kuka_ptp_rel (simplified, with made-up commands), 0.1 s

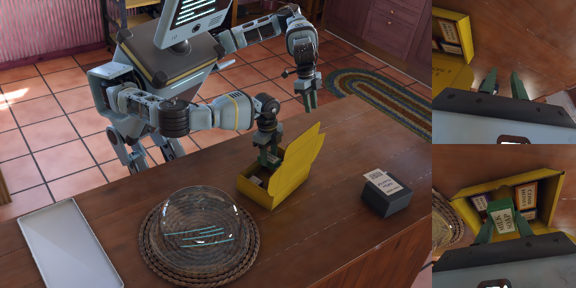R joints 131 11 -99 80 93 -81 69, 573 -7 109, 20 2 -98, -1 100 1, 45. L joints 152 48 -112 104 97 -77 52, 558 255 192, 34 0 -94, 2 100 1, 30. Torso joints 396. Base. Camera 1182 -1027 1104, -50 60 -63, 74 67 5

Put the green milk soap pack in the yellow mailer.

R: PTP_REL {A1 -0.54, A2 0.05, A3 -0.23, A4 0.21, A5 -0.49, A6 0.44, A7 0.22}
R: GRIP(44.2)
